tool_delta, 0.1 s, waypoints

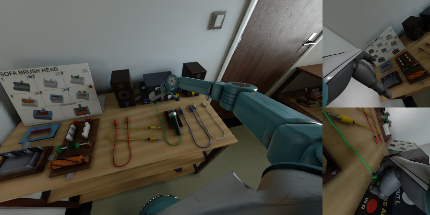R -45 498 517, -12 91 40, -96 0 -28, 3, tips 20 34 106, 19 58 108, 7 45 63. L -478 112 74, 0 100 0, 39 0 -92, 96, tips 15 12 123, 21 -106 124, 4 -106 125. Base. Head -23 47. Camera 531, 0 73 68, 100 0 0

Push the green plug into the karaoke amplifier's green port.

R484499505501500501497t503527481i506474479m500500500 L501499500500500500500 B500500500 E501500
